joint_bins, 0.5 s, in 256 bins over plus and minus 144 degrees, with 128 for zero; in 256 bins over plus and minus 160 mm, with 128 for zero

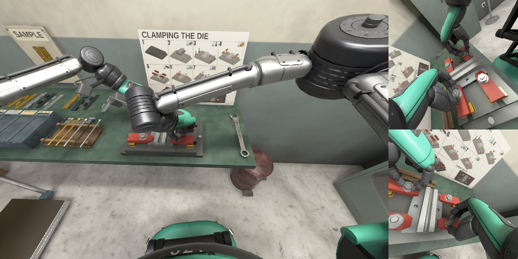R joints 109 13 -102 113 69 -102 131, 413 18 83, -1 0 -100, 84 -54 -1, 12, tips 14 34 124, 24 62 125, 6 59 124, -10 43 56, -22 42 51. L joints 90 49 -83 89 116 -71 -60, 513 132 84, 1 0 -100, 8 100 0, 12, tips 15 -34 123, 23 -62 125, 6 -59 125, -10 -43 56, -22 -42 51. Torso joints 231. Base. Camera 143 -8 428, 64 -7 -76, -9 -100 1

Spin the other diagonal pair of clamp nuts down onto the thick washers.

135 119 122 115 148 127 149 0 128 125 129 128 129 129 128 130 128 128 128 128 128 128 128 129 118 128 115 131 110 104 0 127 129 129 129 127 129 128 127 129 128 128 128 128 128 128 127 128 128 128
